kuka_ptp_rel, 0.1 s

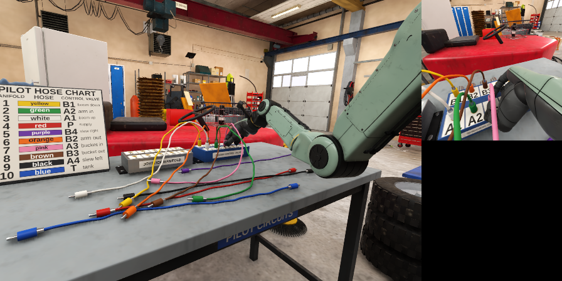R joints 30 29 84 20 -65 29, 763 -256 915, 45 43 -78, 70 -72 1, 3, tips 22 40 128, 25 70 131, 8 55 75, -13 52 67. Torso joints 610. Camera 133 435 1100, 71 -68 -18, -69 -73 4

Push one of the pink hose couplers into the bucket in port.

PTP_REL {A1 0.00, A2 -0.05, A3 -0.40, A4 0.16, A5 0.30, A6 -0.07}
GRIP(0.0)
